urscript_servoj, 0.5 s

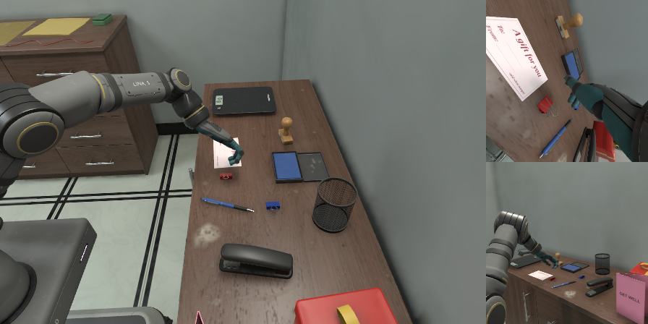R joints -30 45 26 71 -61 74 61, 493 290 59, -8 -44 -89, 100 -1 -9, 0, tips 54 80 67, 19 67 88, 4 71 93. Torso joints 442. Camera 546 -250 571, 1 73 -69, 100 -4 -3
servoj([-0.5303, 0.7774, 0.4473, 1.2467, -1.0629, 1.2835, 1.0699])
rq_move(255)
set_thumb([0.054, 0.080, 0.067])
set_index([0.019, 0.067, 0.088])
set_middle([0.004, 0.071, 0.093])
set_torso([0.442])

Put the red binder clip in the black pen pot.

servoj([-0.6204, 0.8346, 0.3924, 1.1752, -1.1641, 1.3419, 1.0804])
set_index([0.020, 0.068, 0.088])
set_middle([0.004, 0.071, 0.094])
